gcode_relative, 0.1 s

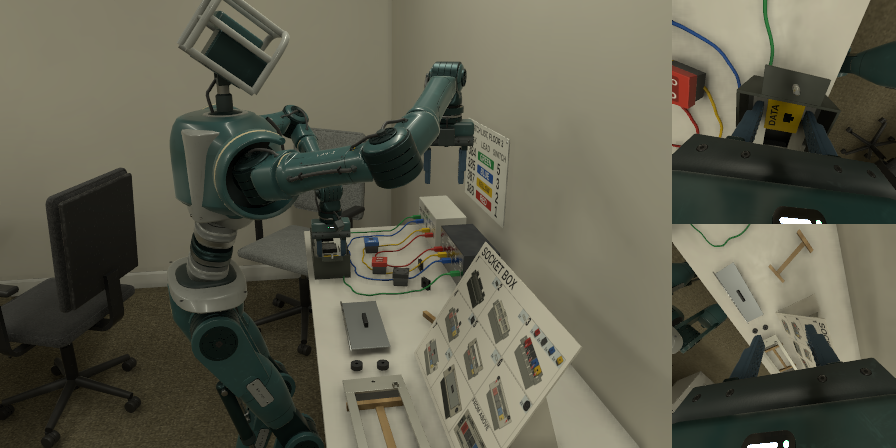R 431 -292 395, 0 0 -100, 88 -47 0, 58. L 328 156 50, 0 0 -100, -96 28 0, 55. Base. Camera -199 -1340 728, 32 88 -34, 94 -35 -3

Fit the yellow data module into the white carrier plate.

T2 G91 G1 X0.0 Y0.0 Z9.0
